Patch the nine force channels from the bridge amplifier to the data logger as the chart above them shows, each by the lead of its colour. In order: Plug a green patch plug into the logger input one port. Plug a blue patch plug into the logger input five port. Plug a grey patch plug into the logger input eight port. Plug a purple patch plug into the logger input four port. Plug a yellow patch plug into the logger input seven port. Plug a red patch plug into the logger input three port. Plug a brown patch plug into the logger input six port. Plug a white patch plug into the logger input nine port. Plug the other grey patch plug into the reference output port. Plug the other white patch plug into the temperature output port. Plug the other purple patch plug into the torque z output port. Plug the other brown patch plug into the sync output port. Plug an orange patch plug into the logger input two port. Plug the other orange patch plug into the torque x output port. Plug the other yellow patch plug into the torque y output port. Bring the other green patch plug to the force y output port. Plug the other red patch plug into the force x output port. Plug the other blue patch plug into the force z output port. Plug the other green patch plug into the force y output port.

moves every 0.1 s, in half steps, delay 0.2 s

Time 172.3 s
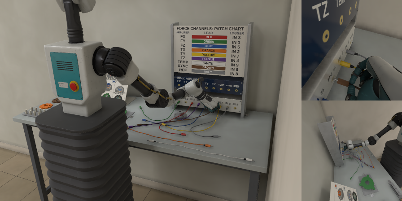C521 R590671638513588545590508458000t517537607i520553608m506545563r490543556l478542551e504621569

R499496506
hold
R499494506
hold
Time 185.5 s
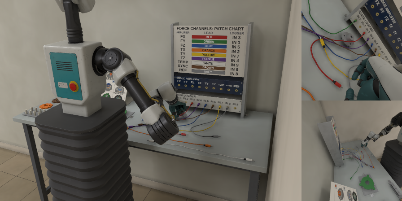C521 R532656578520598493532501595010t518529606i517565608m507544574r490540566l479539560e509617480

B501543502
B501550502
B501551501
B501546501
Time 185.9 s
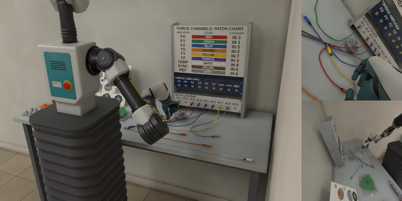C521 R517655586520598493531501595010t518529606i517565608m507544574r490540566l479539560e493619487

B501534501
B500518501
hold
hold
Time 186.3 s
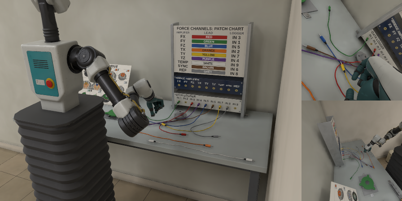C521 R502655593520598492531501595010t518529606i517565608m507544574r490540566l479539560e483617493

hold
hold
hold
hold
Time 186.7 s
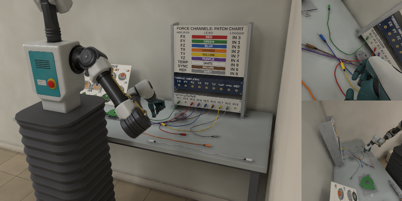C521 R504656592519598493531501595010t518529606i517565608m507544574r490540566l479539560e482616493

hold
hold
hold
hold
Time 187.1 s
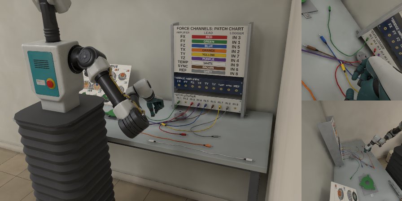C521 R503656593520598493531501595010t518529606i517565608m507544574r490540566l479539560e481617494

hold
R497492506504502500500
R495484509510506501500
R497476512516510503500
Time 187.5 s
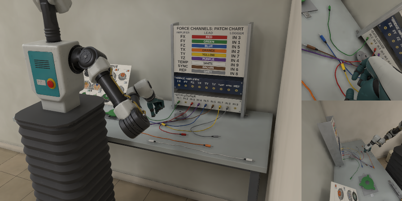C521 R503656592520598493531501595010t518529606i517565608m507544574r490540566l479539560e481617493

R498472518520512504500
R500470526524512504500
R503470532524512502500
R505474538522512498500
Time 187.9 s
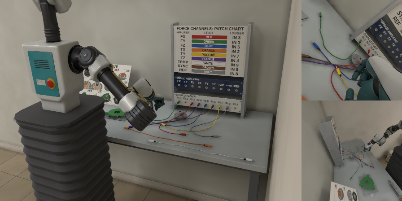C521 R503651595518598503537490592010t518529606i517565608m507544574r490540566l479539560e488608491

R506482544518510498500
R505494550
R507504554498500498500
R511518555486492497500
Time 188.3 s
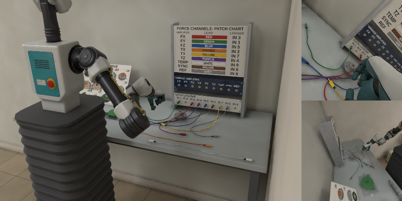C521 R505647602518597515544478587010t518529606i517565608m507544574r490540566l479539560e481617493

R517528555478486498500
R524534544472484499500
R529530532472484499500
R528522522476488498500
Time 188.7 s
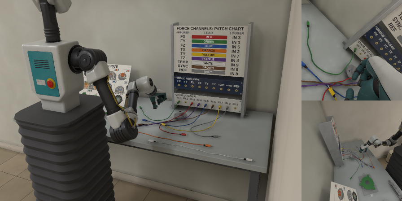C521 R508651612519598507538486591010t518529606i517565608m507544574r490540566l479539560e468636513

R524512518482492498500
R513504511490496499500
hold
hold
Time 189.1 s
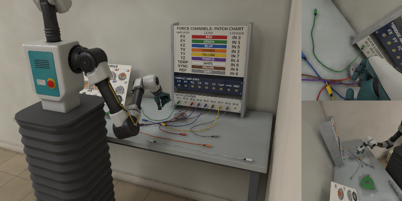C521 R513656615520598493531500595010t518529606i517565608m507544574r490540566l479539560e468639528

hold
hold
hold
hold
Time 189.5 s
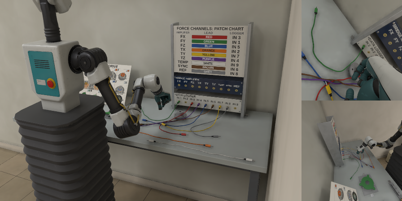C521 R513656615519598493531501595010t518529606i517565608m507544574r490540566l479539560e469639529

hold
B500497500
B500490500
R500498498 B500479499
B501468498
B501461498
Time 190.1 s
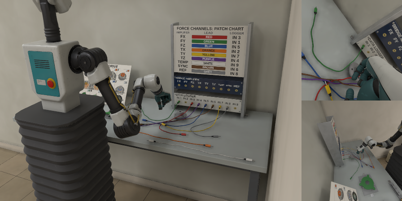C521 R515655615520598493531501595010t518529606i517565608m507544574r490540566l479539560e473639527

B501456499
B501456499
B501460498
B501468498
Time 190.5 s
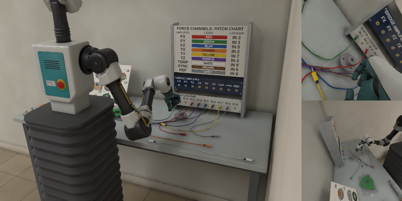C521 R530656608519598493532501595010t518529606i517565608m507544574r490540566l479539560e485639521

B501478499
B500489500
hold
hold
